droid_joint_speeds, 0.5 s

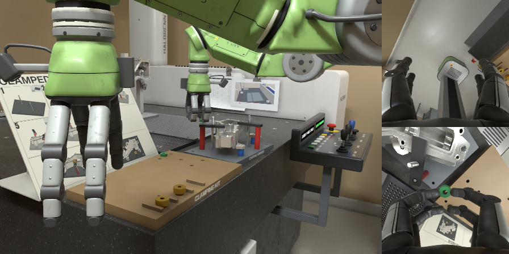R joints 5 11 36 62 127 139 -4, 563 -239 969, 1 0 -100, -58 81 0, 17, tips 18 -17 130, 18 16 130, -18 11 128, -18 -10 128. L joints 31 -26 85 52 123 144 -148, 414 397 1025, 0 0 -100, 49 -87 0, 126, tips 18 74 147, 18 -74 147, -18 -74 147, -18 74 147. Torso joints 823. Base. Camera 174 664 1157, 40 -89 -20, -91 -42 2

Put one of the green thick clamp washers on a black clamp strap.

[0.23, -0.12, 0.28, -0.14, -0.04, 0.05, -1.12, 0.98, 0.000, 0.000, 0.000, 0.000, 0.000, 0.000, 0.000, 0.000, 0.000, 0.000, 0.000, 0.000, 0.00, 0.00, 0.00, 0.00, 0.00, 0.00, 0.00, 0.00, 0.000, 0.000, 0.000, 0.000, 0.000, 0.000, 0.000, 0.000, 0.000, 0.000, 0.000, 0.000, 0.000, 0.000, 0.000, 0.000]
